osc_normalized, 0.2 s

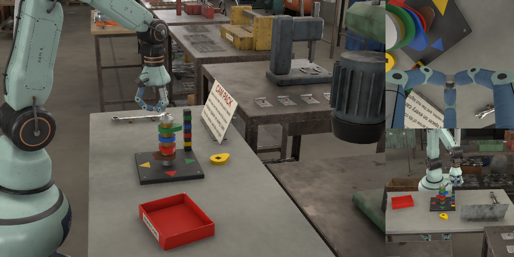R 323 175 154, 1 -1 -100, -40 92 -1, 14, tips 0 -15 132, 13 8 132, -13 8 132. Base. Camera 186 -1155 640, 17 91 -38, 98 -19 0

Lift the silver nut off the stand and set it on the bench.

[-0.030, 0.152, -0.235, -0.002, 0.008, -0.128, 0.99, 0.000, 0.000, 0.000, 0.000, 0.000, 0.000, 0.006, 0.000, -0.006, 0.000, 0.000, 0.000]
